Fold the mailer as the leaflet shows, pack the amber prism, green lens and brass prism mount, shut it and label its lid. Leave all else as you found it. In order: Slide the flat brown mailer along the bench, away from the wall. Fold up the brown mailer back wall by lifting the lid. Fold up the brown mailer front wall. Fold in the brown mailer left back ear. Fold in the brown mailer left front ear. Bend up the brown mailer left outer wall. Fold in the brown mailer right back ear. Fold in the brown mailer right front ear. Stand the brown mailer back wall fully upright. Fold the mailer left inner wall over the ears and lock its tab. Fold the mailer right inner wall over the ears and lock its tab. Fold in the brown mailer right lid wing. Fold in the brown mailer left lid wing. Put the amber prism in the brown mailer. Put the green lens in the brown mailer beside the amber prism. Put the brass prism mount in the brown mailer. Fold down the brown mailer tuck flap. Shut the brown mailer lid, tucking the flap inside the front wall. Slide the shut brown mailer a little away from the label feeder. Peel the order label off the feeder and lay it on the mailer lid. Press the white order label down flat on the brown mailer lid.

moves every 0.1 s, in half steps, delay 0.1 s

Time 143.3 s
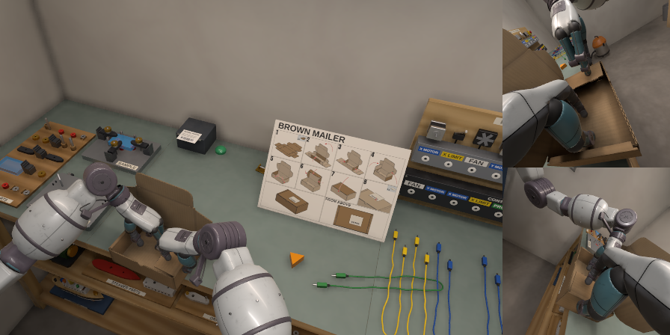C542 R454731407495599512414489550024t522527653i522589654m509554593e525702290 L430745432500600499402500521019t522469653i522413654m509446591e330728369

R497512506481504467500i499501500
R497510506483504470500
R499506505489502481500
Ri500499500
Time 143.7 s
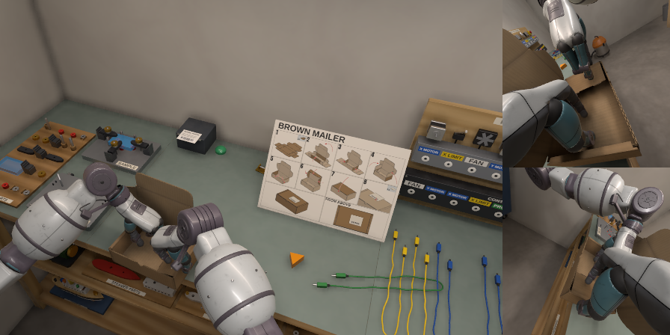C542 R454732407514599501415511552025t522527653i522590655m509554593e523697300 L430745432500600499402500521019t522469652i522413654m509446591e330728369

hold
hold
R508516507497496499500t500501500
R513526511495492499500t500504500i501495500
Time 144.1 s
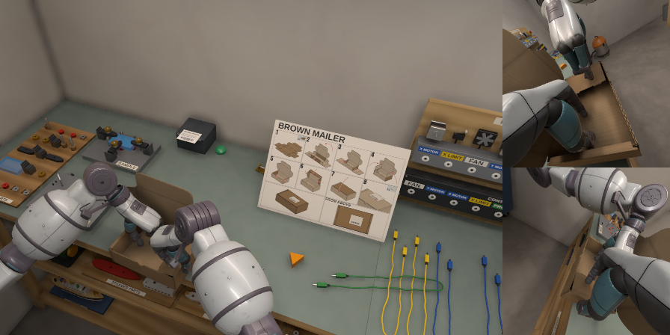C542 R455732407515599501415512551025t522528653i522591655m509554593e522697300 L430745432500600499402500521019t522469652i522413654m509446591e330728369

R515532514493490500500
R514532513494492501500t500505500i501494500
R510526510496496500500t500507500i500501500
R506518506498498497500t500509500i499502500
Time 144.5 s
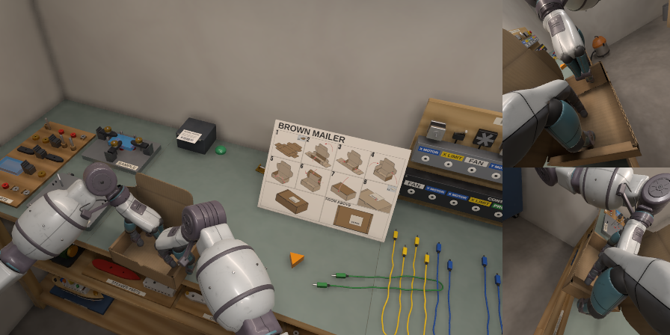C542 R457738409514599498412514546016t522533653i523586655m509554593e521698302 L430745432500600499402500521019t522469652i522413654m509446591e330728369

R502514503t500500499i500497500
R501514502498500497500t500500499i500492499m500500498
R504514502t500500499i501491499m500500497
R502514503498500497500m500500497
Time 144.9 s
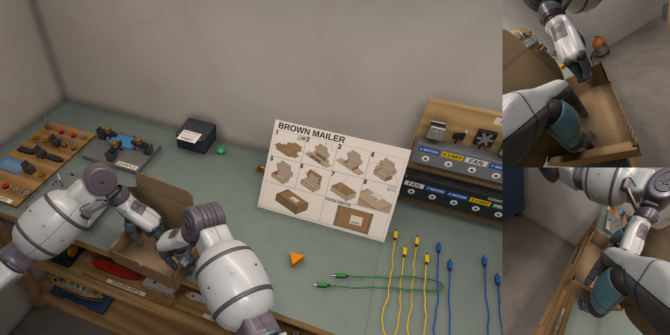C542 R458740409516599497412516545012t522536652i523583654m509554591e520698303 L430745432500600499402500521019t522469652i522413654m509446591e330728369

Rm500500498
R503510501
hold
R504510502
R504508502499500503500
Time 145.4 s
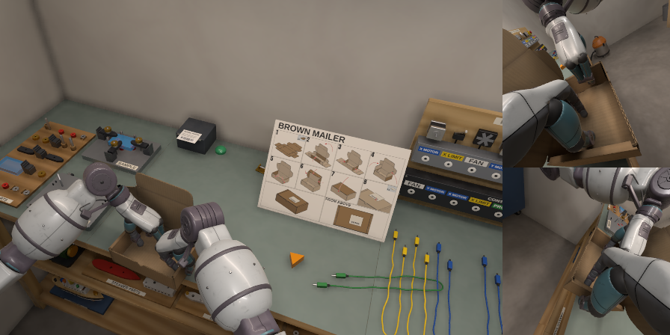C542 R457740409517598497413517545010t522538652i523582654m509554589e520698303 L430745432500600499402500521019t522469652i522413654m509446591e330728369

R505508501500500504500
R507506500501500506500
R504504500503500505500
R504504500504500507500
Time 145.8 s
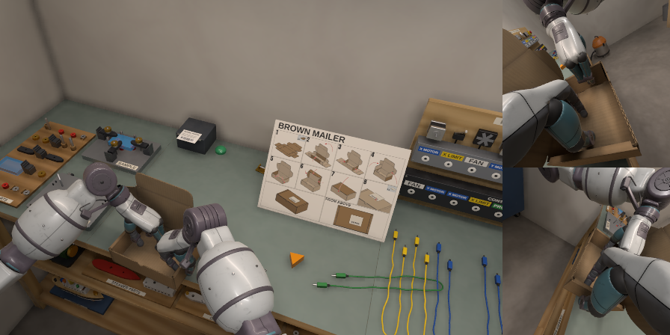C542 R458740409514599498412513546010t522538652i523582654m509554589e521699301 L430745432500600499402500521019t522469652i522413654m509446591e330728369

R504504502502500508500
R504502502502500508500t500501500i501495499
R504500502503500505500
R504500502503500505500t500501500e507498489
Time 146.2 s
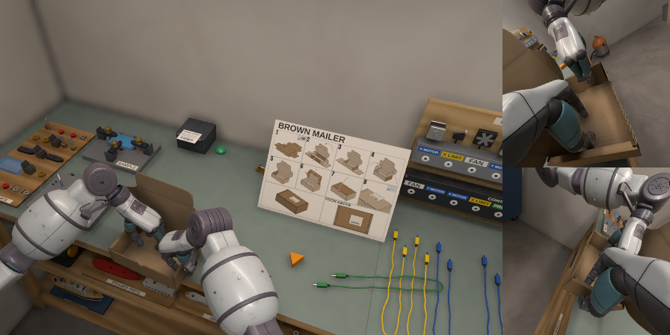C542 R458740409509600501411508546010t522538652i523582654m509554589e521700299 L430745432500600499402500521019t522469652i522413654m509446591e330728369

R504500502502500508500
R505500501504498511500
R505500501507498512500
R505500501508500514500
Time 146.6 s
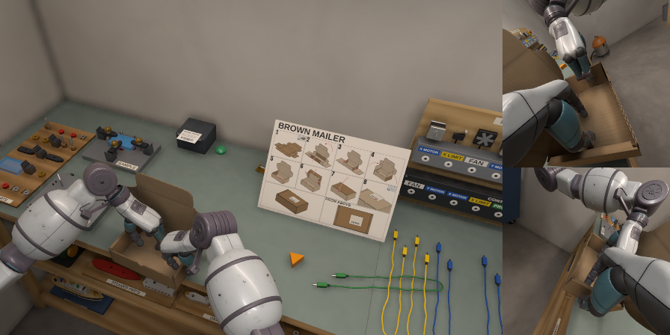C542 R458739408503600504411501545009t522539652i523581654m509554589e522701296 L430745432500600499402500521019t522469652i522413654m509446591e330727369

R505498501506500515500t500501500
R505500501506500515500
R505500501506500515500
R507500500506500515500
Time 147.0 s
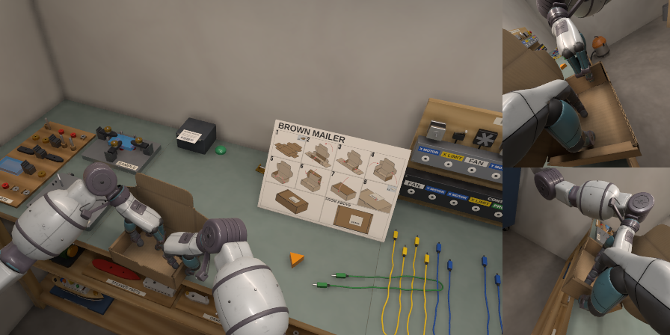C542 R458739408493599509411490545008t522539652i523581654m509554589e523704291 L430745432500600499402500521019t522469652i522413654m509446591e330727369

R507500500508498514500t499501500i500495499
R505498501508498514500t500502500i501494499m500500499
R504500502505500513500t500503500i501493499
Rt500504499i501492498m500500498
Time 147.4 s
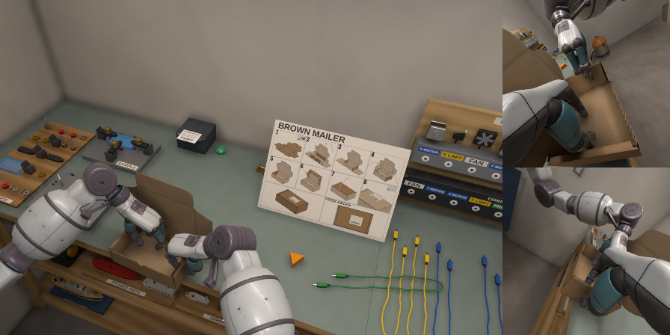C542 R458738408483598514412479543007t522540652i524580654m509554588e523707287 L430745432500600499402500521019t522469652i522413654m509446591e330727369

R502502503502500503500t500505499i501491498
Rt500507498i501490498
Rt500507498i501490498m500500499
Rt500509498i501490498
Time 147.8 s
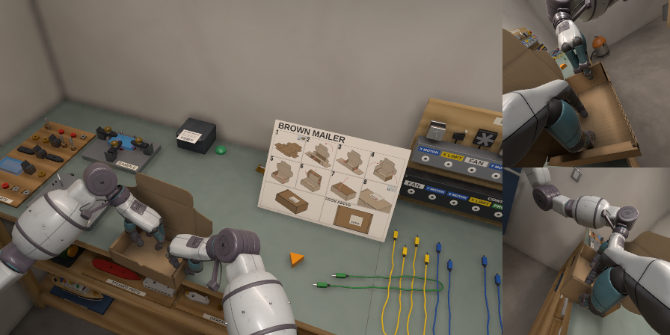C542 R458738408481597515413476543004t522542652i524577654m509554587e523708287 L430745432500600499402500521019t522469652i522413654m509446591e330727369

Rt501510497i502489497m500500499
Rt501511497i502488497
Rt501512497i502487496m500500499
R501508502t501513496i502486495m500501498
R501514502t501515496i502485495m500501497
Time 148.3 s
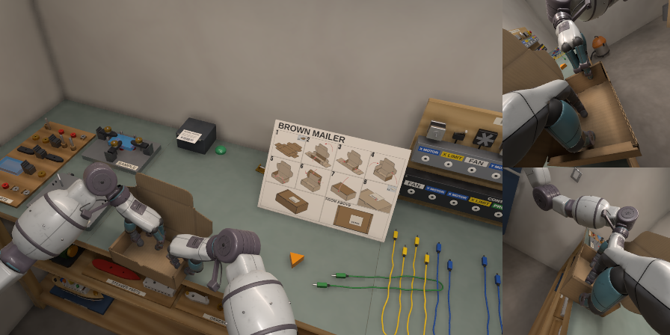C542 R458738408481597515413476543002t522543652i524575654m509554585e523708286 L430745432500600499402500521019t522469652i522413654m509446591e330727369

R502520503t501516495i503484495m500500497
R500524504t502514496m500500496
R500528504t501513496i502484495 L498532501
R499532503t501512496i502485495m500501497
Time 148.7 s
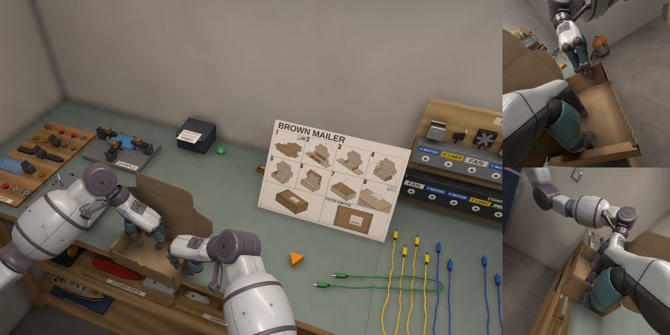C542 R459738408480597516413475543001t522544652i524576654m509555581e522708286 L430745432500600499402500521019t522469652i522413654m509446591e330727369

R499534503t501511497i502486496
R500536504t501510497
hold
Ri502486496
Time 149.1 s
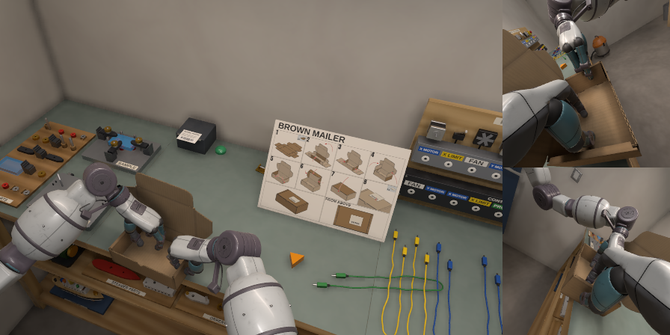C542 R459738408480597517413475543001t522545651i524577654m509556579e522709286 L430745432500600499402500520019t522469652i522413654m509446591e330727369

R499534505t501509498
R499536505
hold
R500532504
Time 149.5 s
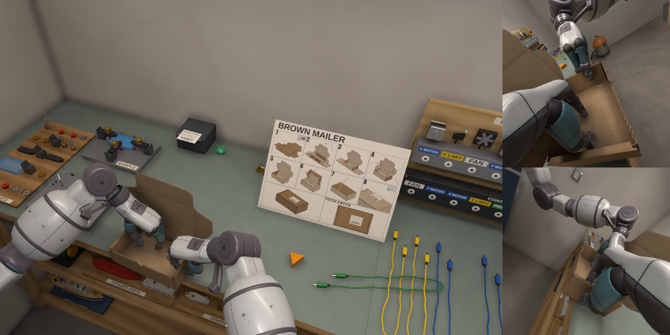C542 R458739408480597516413475543003t521543652i524577654m509556579e522709286 L430745432500600499402500520019t522469652i522413654m509446591e330728369

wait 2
R500520504t502514496i503483495
R500510504t503524491i505473490m500500501
R500502504t504528489i506468487
R499496503t504529488m499500500 L496532500
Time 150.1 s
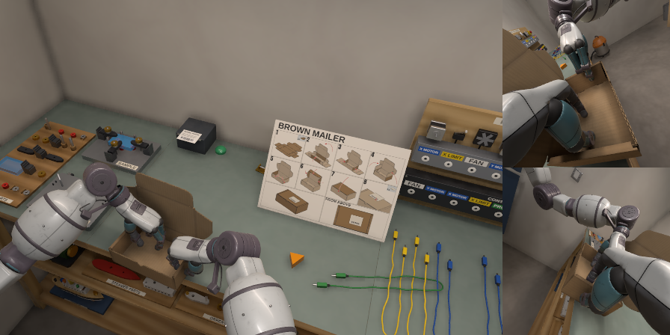C542 R458739408481597516413475543002t521544652i524576655m509556579e522709286 L430745432500600499402500521019t522469653i522413654m509446591e330728370

R501494502m500500499 L496532500
R502494503
R502492503 L496530500
hold
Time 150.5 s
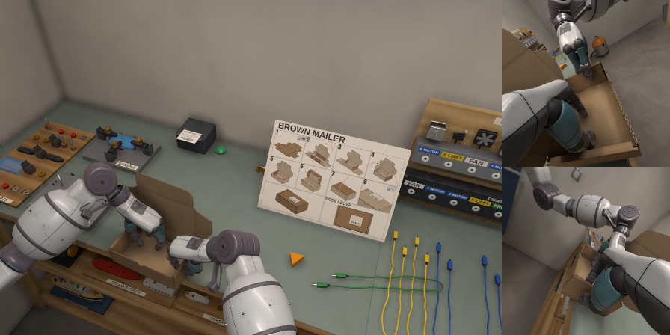C542 R458739408481597515413476543002t521543652i524575654m509556579e522709286 L430745432500600499402500521019t522469653i522413654m509446591e330728370

R502490503
hold
R501490502
hold
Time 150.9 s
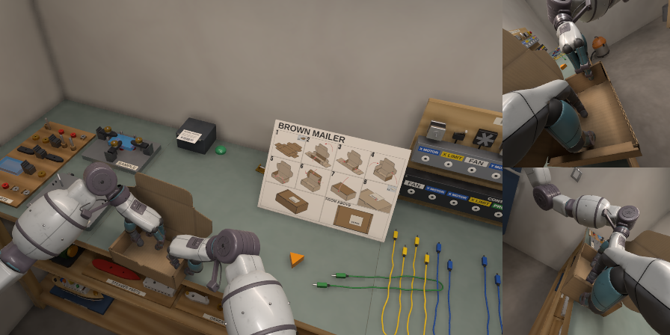C542 R458738408481597515413476543002t521543652i524575654m509556579e522708286 L430745432500600499402501521019t522469653i522414654m509446591e330728369

R504490502
R504490502
hold
hold
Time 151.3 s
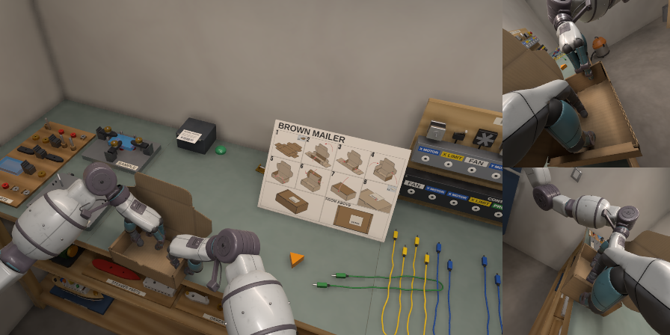C542 R458738408481597515413476543001t521543652i524573654m509556579e522708286 L430745432501600498402501521019t522469653i523414654m509446591e330728369

hold
Rt503532487i505472488
Rt503527489i505476490
R499498503t502521492i503483493
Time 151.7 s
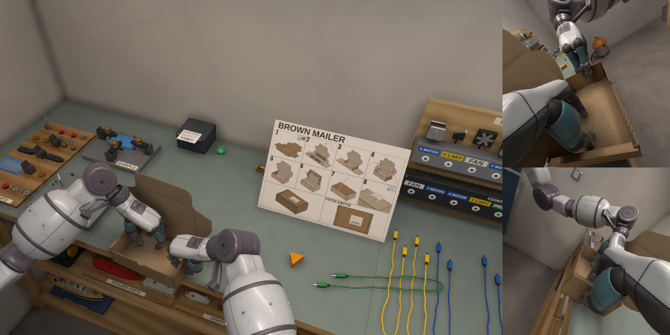C542 R459738408481597515413476543000t522546652i526570653m509556579e523708286 L430745432501600498402501521020t522470653i523414654m509446591e330728369

R499506503t499517494i498485494
R500510500t498515495i494487495
R499512503t501513496i499488496
R500518504t503512496i501489496
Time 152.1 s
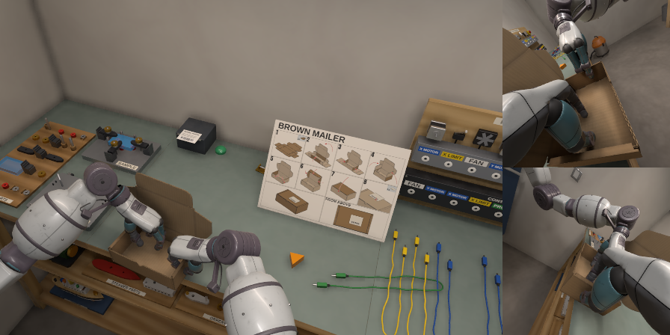C542 R459739408481597516413476543000t521546652i525571654m509556579e522709286 L430745432500600499402500521020t522470653i523414654m509446591e330727370

R500522504i501490496
R500526504t503511497 L498532501
R499530505t503510497
R499534505i501490497
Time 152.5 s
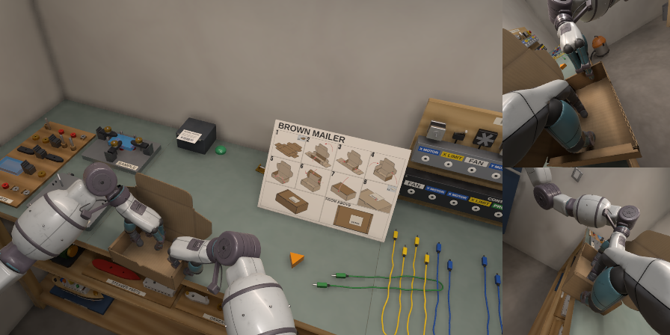C542 R459739408481597516413476543000t521548651i525572654m509556579e522709286 L430745432500600499402500521020t521470653i523414654m509446591e330727369

R499534505t503509497
R499530505
R499528505t501508498
hold
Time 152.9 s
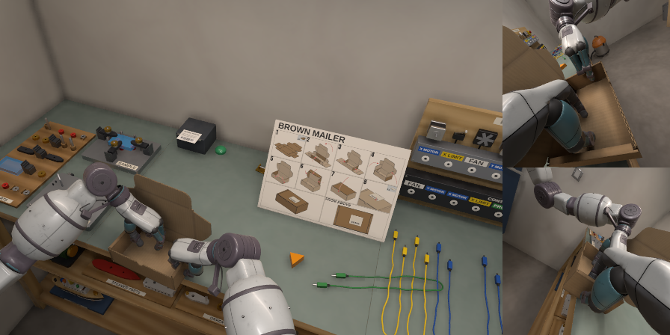C542 R459741408481597516413475543000t522547651i524572654m509556578e522710285 L430745432500600499402500521020t521470653i523414654m509446591e330727370

hold
R499524505t501506499i501493498
R499520505t500502500i500498500
R499516505t500500499i500501500
R499510505t500500499
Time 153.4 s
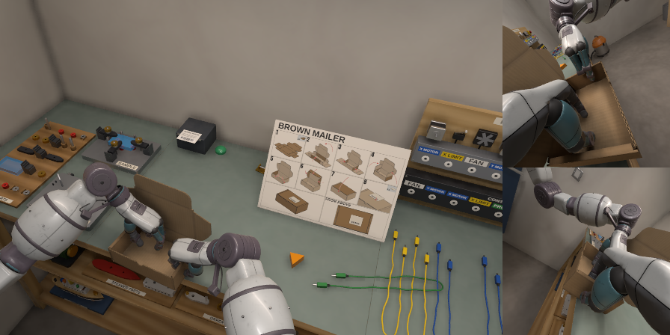C542 R459741408481597516413476543000t521546652i524572654m509556578e522710286 L430745432500600499402500521020t521470653i523414654m509446591e330727370

R499506505t500500499i500501499
R500500504t500499500i500501500
R501482506494504501500t500497500i499504500
R504460507489510501500t500491501i499509501m500499505
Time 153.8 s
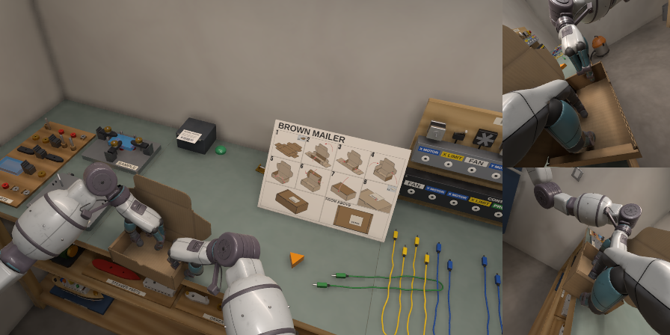C542 R458740408481597515413476543001t521544652i524574654m509556578e522709286 L430745432500600499402500521020t522470653i523414654m509446591e330727370

R506432510481518504500t500485501i498512500
R509416511478522506500t500486501i498511500m500499510
R508442509484516504500i499507500m500500506
R506482506m500500506
